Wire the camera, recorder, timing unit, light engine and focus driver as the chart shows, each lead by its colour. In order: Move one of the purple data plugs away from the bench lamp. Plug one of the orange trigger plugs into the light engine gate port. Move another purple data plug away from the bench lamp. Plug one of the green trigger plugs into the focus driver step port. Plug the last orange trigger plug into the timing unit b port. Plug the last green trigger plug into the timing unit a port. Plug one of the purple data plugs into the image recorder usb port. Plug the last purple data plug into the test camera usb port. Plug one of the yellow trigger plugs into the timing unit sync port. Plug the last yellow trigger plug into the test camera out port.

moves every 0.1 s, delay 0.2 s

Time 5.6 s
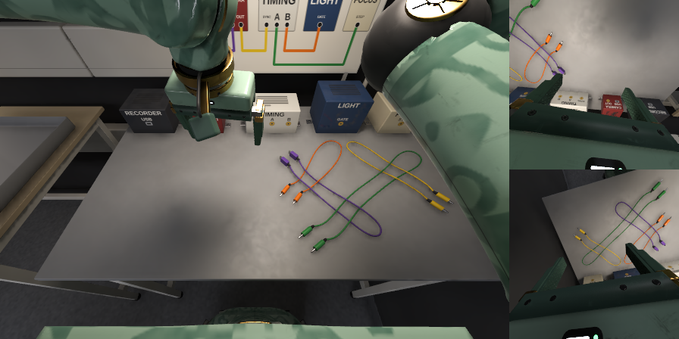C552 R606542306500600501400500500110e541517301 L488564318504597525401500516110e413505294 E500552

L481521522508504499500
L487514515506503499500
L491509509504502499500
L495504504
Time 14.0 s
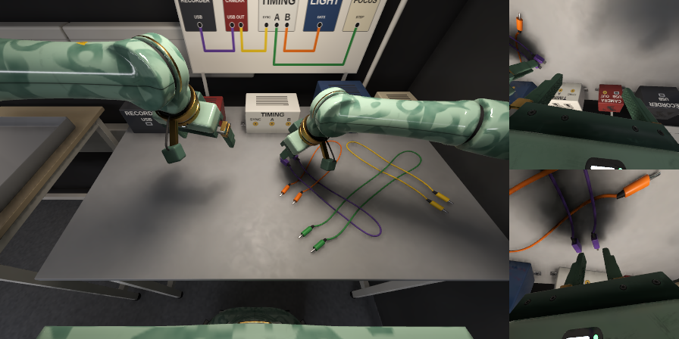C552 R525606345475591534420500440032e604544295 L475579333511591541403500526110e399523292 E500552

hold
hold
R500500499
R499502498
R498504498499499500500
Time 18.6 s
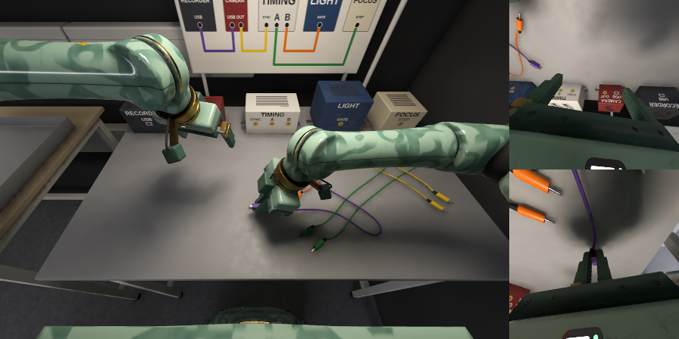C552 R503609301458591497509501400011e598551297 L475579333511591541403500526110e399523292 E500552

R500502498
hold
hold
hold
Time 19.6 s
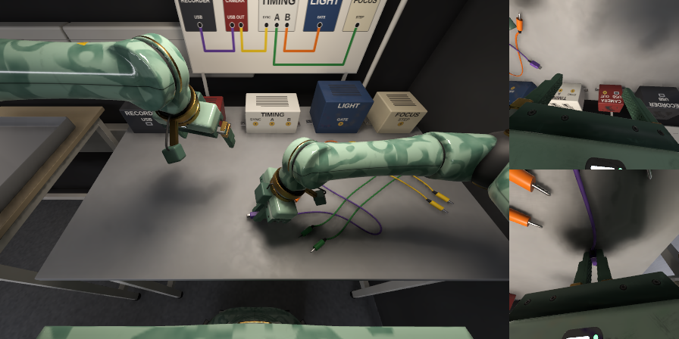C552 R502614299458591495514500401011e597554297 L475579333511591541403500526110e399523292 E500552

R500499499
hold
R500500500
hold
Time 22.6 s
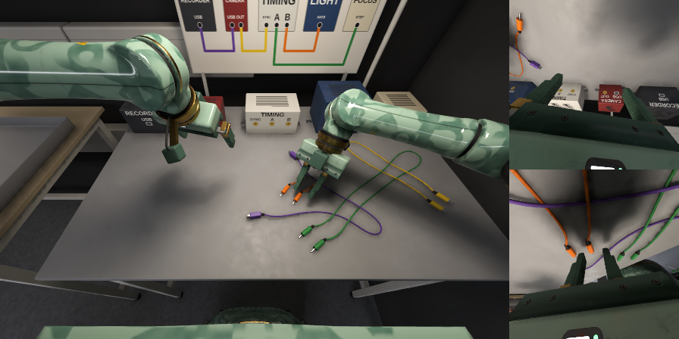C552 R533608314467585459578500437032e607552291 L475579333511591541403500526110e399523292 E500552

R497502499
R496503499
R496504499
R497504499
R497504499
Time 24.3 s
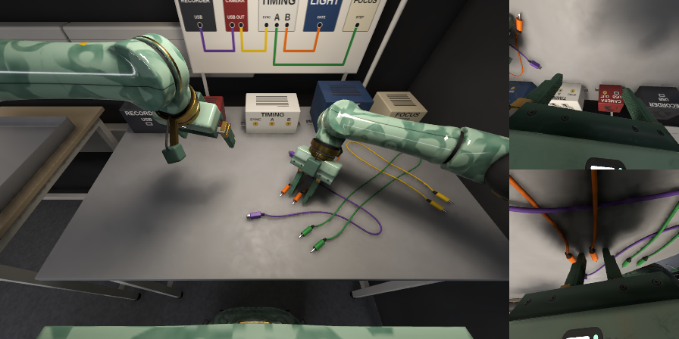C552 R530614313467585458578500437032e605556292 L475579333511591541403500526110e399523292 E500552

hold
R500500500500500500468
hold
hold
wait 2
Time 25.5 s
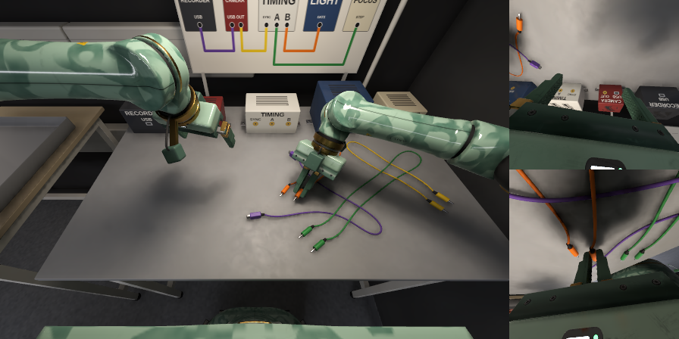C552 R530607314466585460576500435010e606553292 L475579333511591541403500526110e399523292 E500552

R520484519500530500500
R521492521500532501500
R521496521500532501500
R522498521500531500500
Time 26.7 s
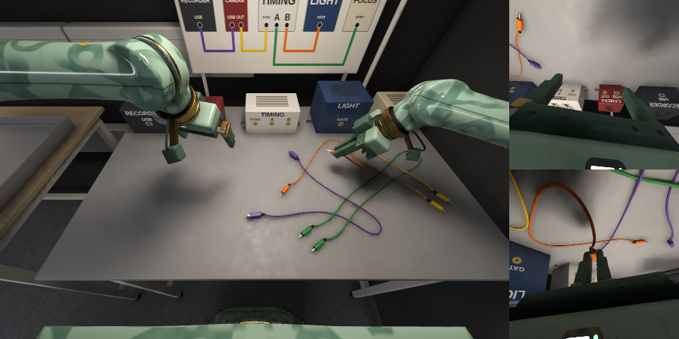C552 R558597341453585524453499412010e628544271 L475579333511591541403500526110e399523292 E500552

R527499520501532500500
R527499521501532500500
R527500521500532499500
R527501523500532499500e493496512
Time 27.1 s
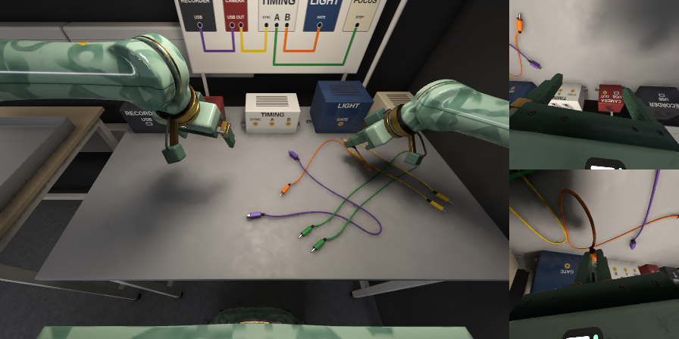C552 R569597350470585544417499444010e630542268 L475579333511591541403500526110e399523292 E500552

R526501525500531500500
R522503525501526500500
R517505525501519499500
R510506521500511499500
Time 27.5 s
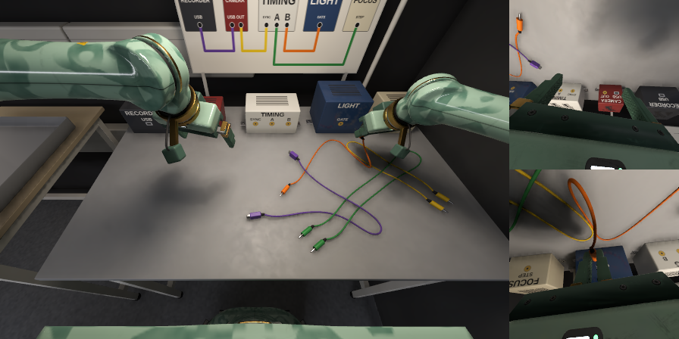C552 R581597360492585552401499486010e628541272 L475579333511591541403500526110e399523292 E500552

R503505515
R500503508
hold
hold
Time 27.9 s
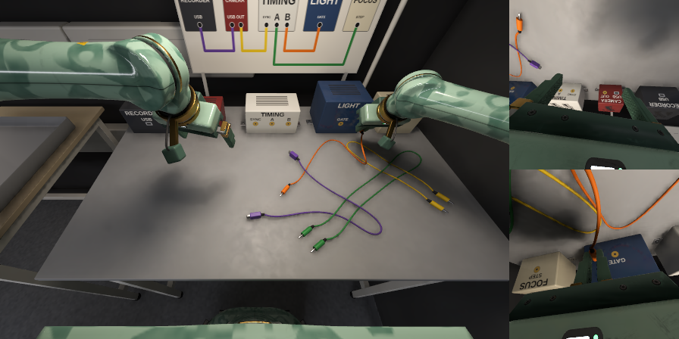C552 R584600368500585553400500500010e623543278 L475579333511591541403500526110e399523292 E500552

hold
R498500499
R496501500
R495501500
R495501500
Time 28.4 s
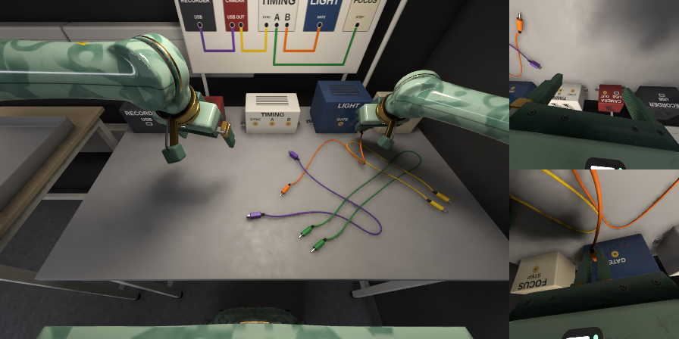C552 R584600369500585553400500500010e622543279 L475579333511591541403500526110e399523292 E500552

R495502500
R495502500
R495502501
R494501501
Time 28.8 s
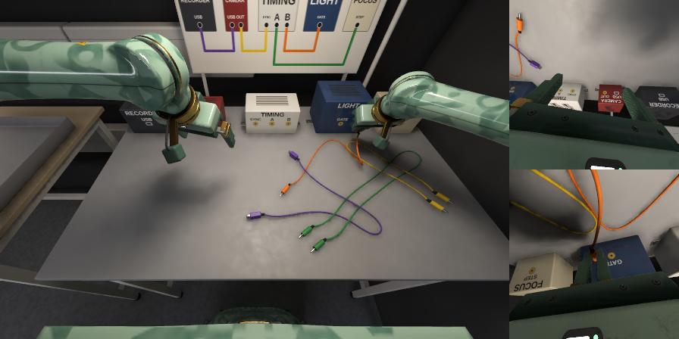C552 R582601369500585553400500500010e621543280 L475579333511591541403500526110e399523292 E500552

R494501500
R495501500
R495502500
R495502500
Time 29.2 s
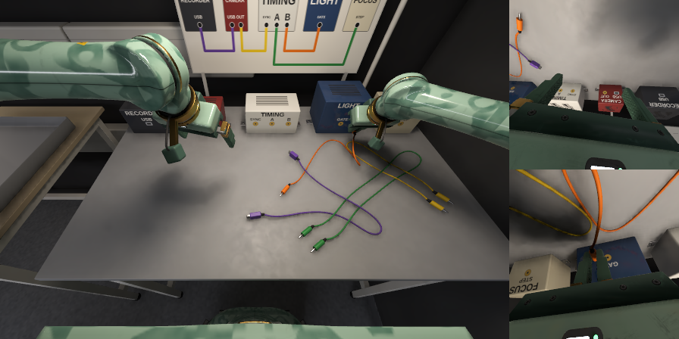C552 R579602369500585553400500500010e620544281 L475579333511591541403500526110e399523292 E500552

R495501500
R495501501
R495501501
R495502501
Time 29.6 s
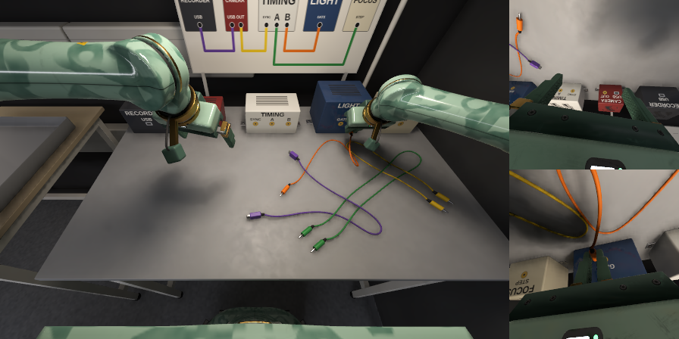C552 R577603370500585553400500500010e619545282 L475579333511591541403500526110e399523292 E500552

R495502501
R495501501
R495501503
R496501504
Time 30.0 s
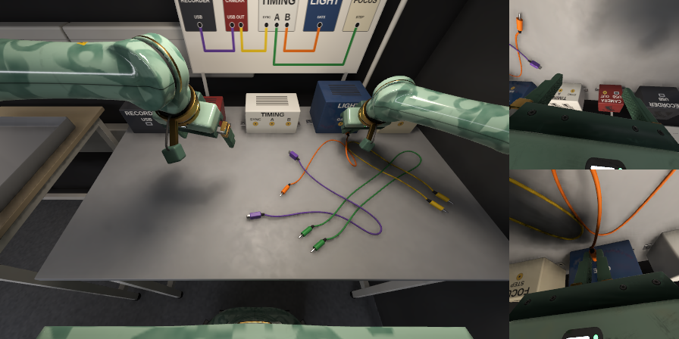C552 R575604370500585553400500500010e618545284 L475579333511591541403500526110e399523292 E500552

R498500504
R499499504
R500499505
R500499506
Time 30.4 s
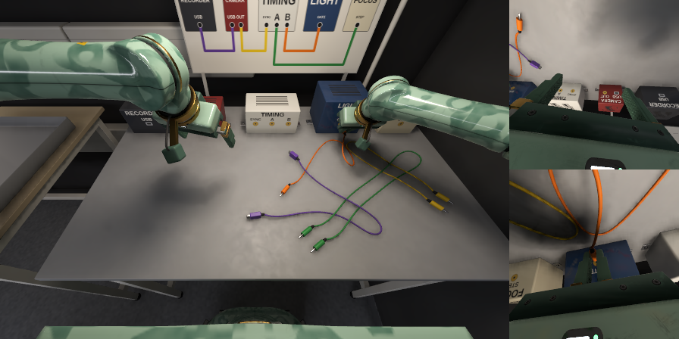C552 R574605372500585553400500500010e616546285 L475579333511591541403500526110e399523292 E500552

R500500505
R500499505
R500499506
R500499508
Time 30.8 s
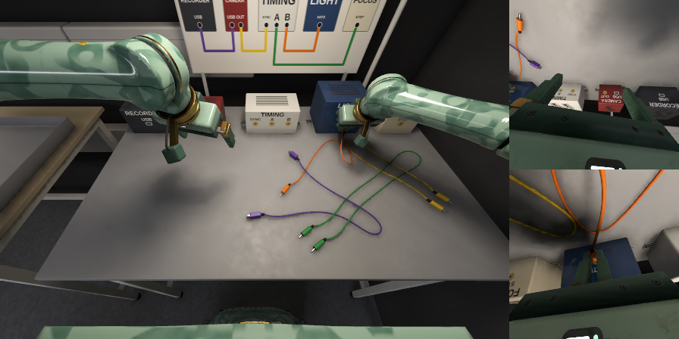C552 R574605374500585552400500500010e614546287 L475579333511591541403500526110e399523292 E500552

R500499508
R500499508
R500499510
R500499511
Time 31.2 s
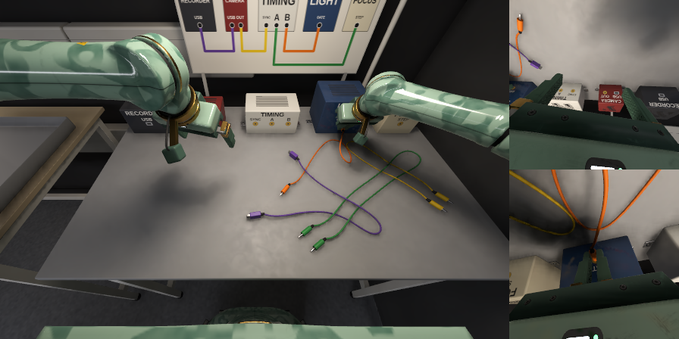C552 R573605376500586552400500500010e613546288 L475579333511590541403500526110e399523293 E500552

R500500501500500500500
R500500501501500500500
hold
hold
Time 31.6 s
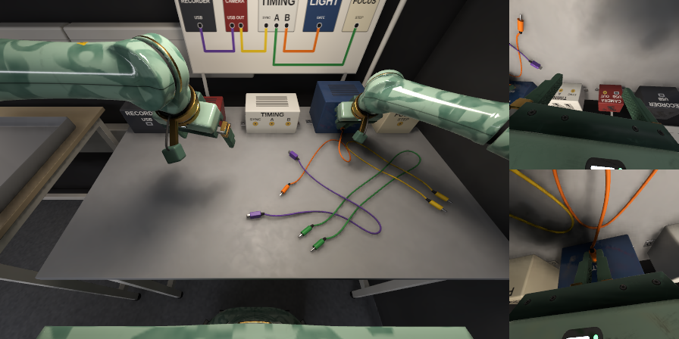C552 R574605377500586551400500500010e612546289 L475579333511591541403500526110e399523293 E500552

hold
hold
R499499501
R499499500501500501500
R499499499
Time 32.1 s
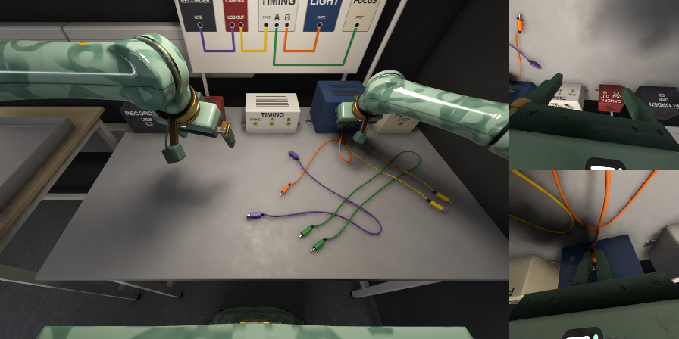C552 R574605377500586552400500500010e612546288 L475579333511591541403500526110e399523292 E500552

hold
hold
hold
R499499499501500500522
hold
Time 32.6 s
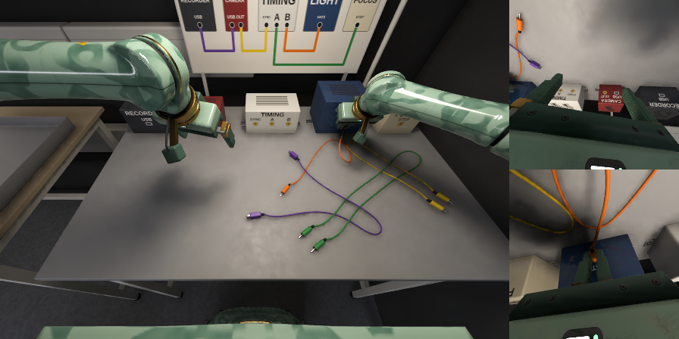C552 R574605377500585552400500500010e613546288 L475579333511591541403500526110e399523292 E500552

hold
hold
R501494497
R500484494
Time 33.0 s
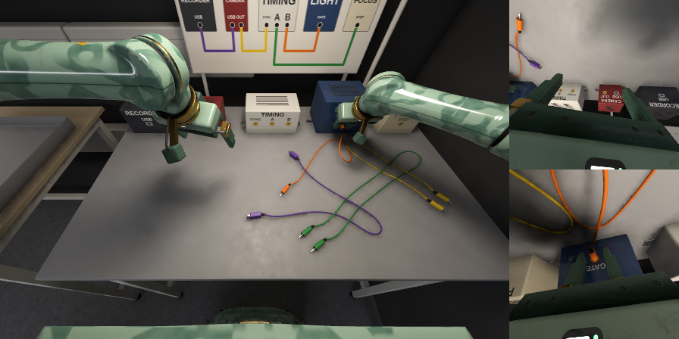C552 R573604377500585553400500500032e613546288 L475579333511591541403500526110e399523292 E500552

R494475488499497500500
R485470481497493500500
R472476476495487499500
R458489474493480499500
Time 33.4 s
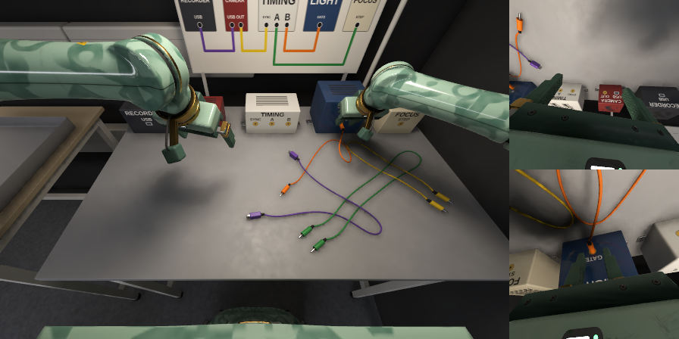C552 R572597373498585552400500497032e615544286 L475579333511591541403500526110e399523292 E500552

R449500473491476498500
R446506473491475497500
R446510473491475497500
R449515474492476496500e476501518
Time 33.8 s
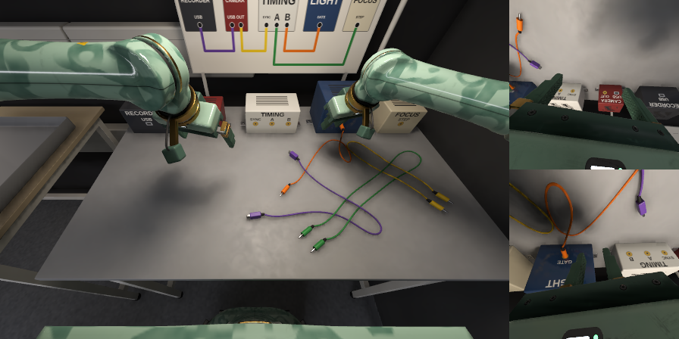C552 R554593362487590541405500468032e614540288 L475579333511591541403500526110e399523292 E500552

R460520479494481496500
R476526487496489498500
R490526494498495500500
R498520498
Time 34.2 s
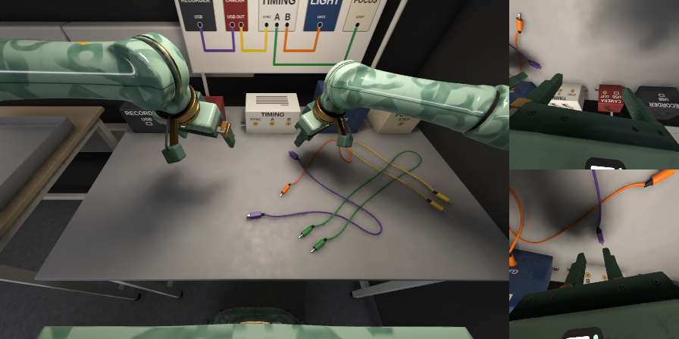C552 R535600352481595526420501440032e605541295 L475579333511591541403500526110e399522292 E500552

R500512499
R500505499500500500500
hold
hold
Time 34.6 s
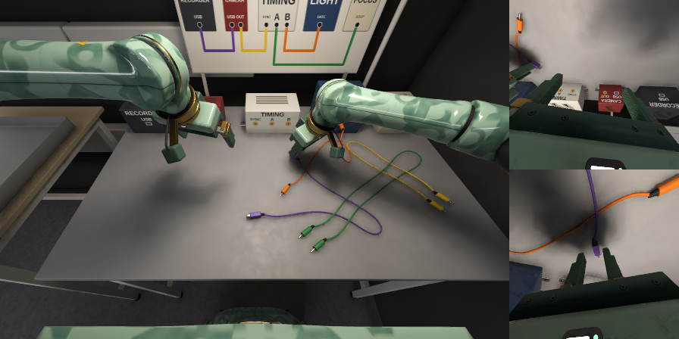C552 R533608351481595525421500438032e602546295 L475579333511591541403500526110e399522292 E500552

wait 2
R499500500
R497501499
R497503498
R497504499
R498505499
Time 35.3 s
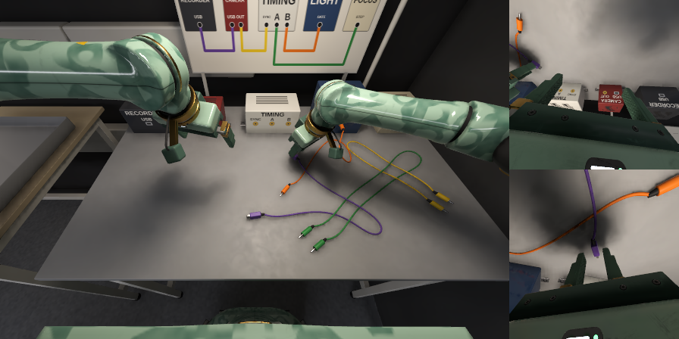C552 R532609351481595525421500438032e602547295 L475579333511591541403500526110e399522292 E500552

R499505499
R500505499
R500504499
R500504500
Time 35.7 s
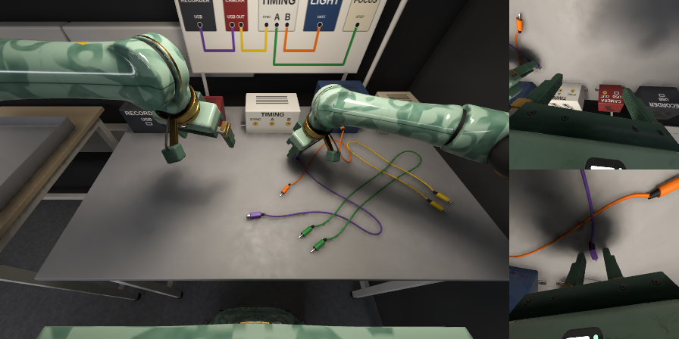C552 R532611351481595525421500438032e601548296 L475579333511591541403500526110e399522292 E500552

R500505500
R500505500
R500504499
R500504499
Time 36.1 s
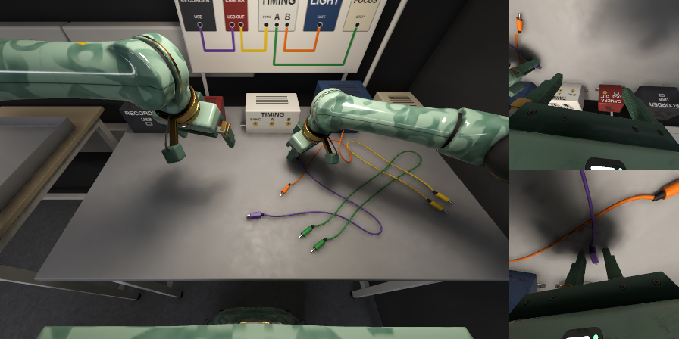C552 R532613351481595524421500438032e601549296 L475579333511591541403500526110e399522292 E500552

R500505499
R500499500
hold
hold
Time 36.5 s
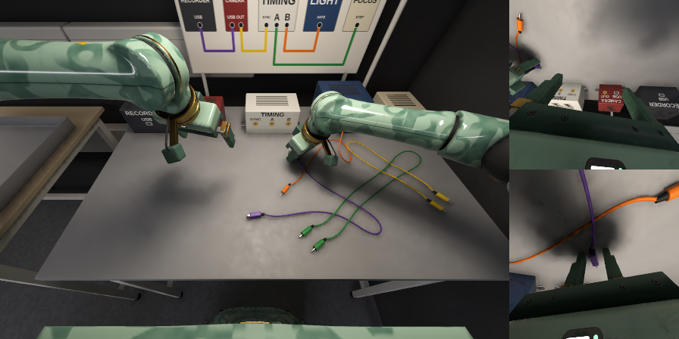C552 R532615351480595525421500438032e601550296 L475579333511591541403500526110e399523292 E500552

hold
hold
R500500499
R500500499500500500468
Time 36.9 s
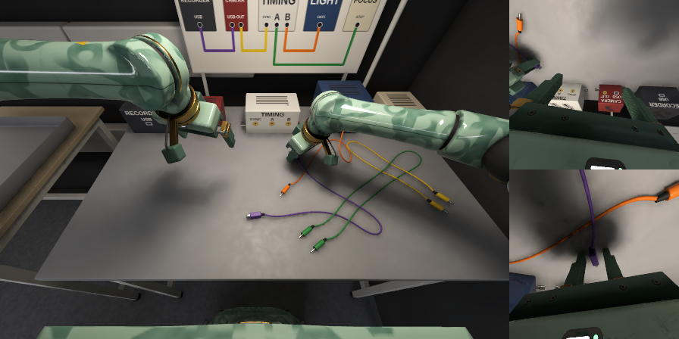C552 R532614351481595525421500438032e601550296 L475579333511591541403500526110e399523292 E500552

hold
hold
hold
hold
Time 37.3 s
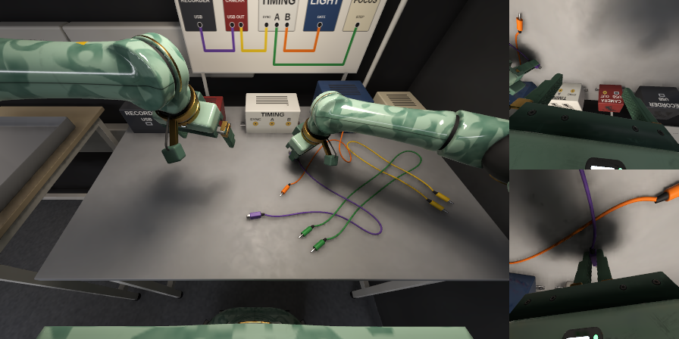C552 R532615351481595525421500438011e601550295 L475579333511591541403500526110e399522292 E500552

hold
R503490498500501499500
R506479497500502499500
R508468497500503500500
R510462495500505500500
R515457493500508500500
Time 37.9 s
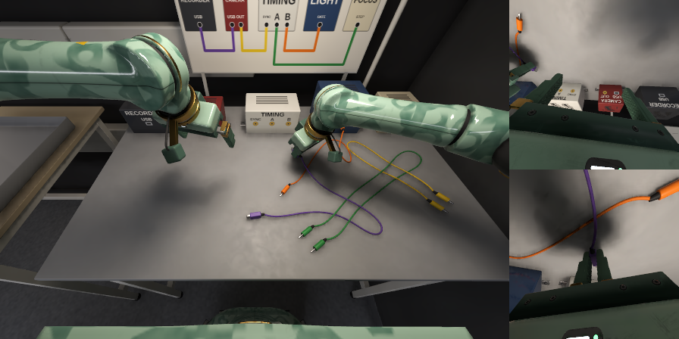C552 R534609350482595525420501440011e602548295 L475579333511591541403500526110e399522292 E500552

R520456491500510500500
R528460488499513500500
R535467485499517500500
R541474483500520500500
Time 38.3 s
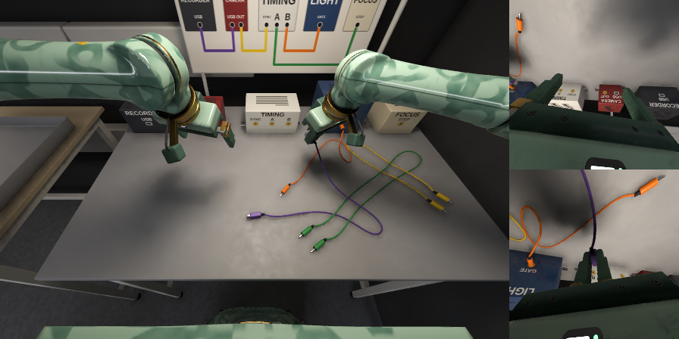C552 R541591347485595528413501451011e609538292 L475579333511591541403500526110e399523292 E500552

R544479481500521500500
R546483480499522500500
R547487480499522500500
R548490479500523500500
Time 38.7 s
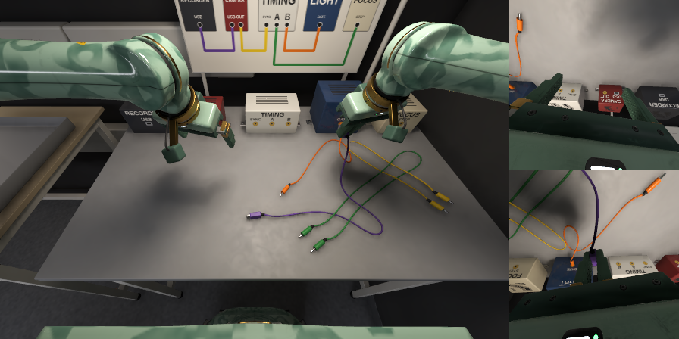C552 R559580340493595531402500478011e620530281 L475579333511591541403500526110e399523292 E500552

R548492478500524500500
R548494477499525500500
R548497476499526499500
R546501474499526499500
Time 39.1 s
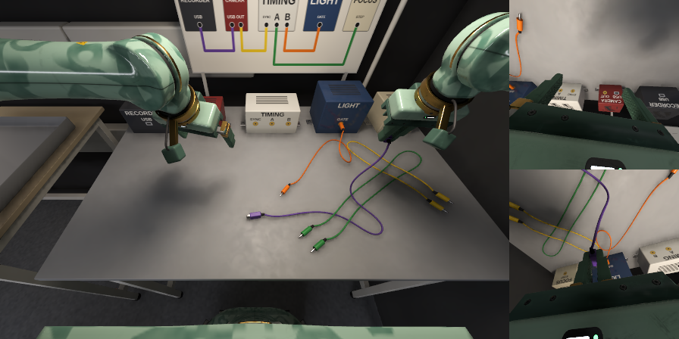C552 R579576331503595531401499513011e630529267 L475579333511591541403500526110e399523292 E500552

R545503472500527500500
R542507470500528500500
R538511469499528500500
R534516469499528499500
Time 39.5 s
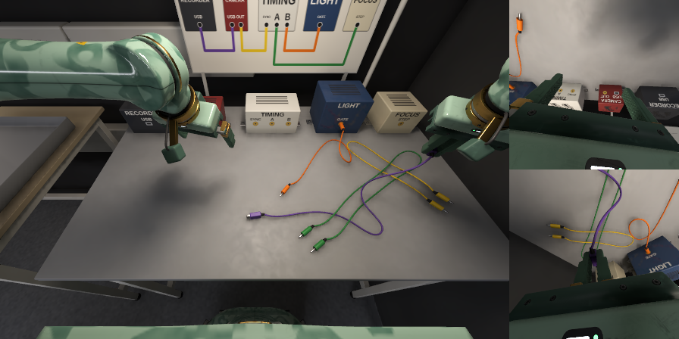C552 R599577320515595527413499550011e637531252 L475579333511591541403500526110e399523292 E500552

R530520469500528499500
R527524468500528500500
R525526467500527500500
R524529466500527500500
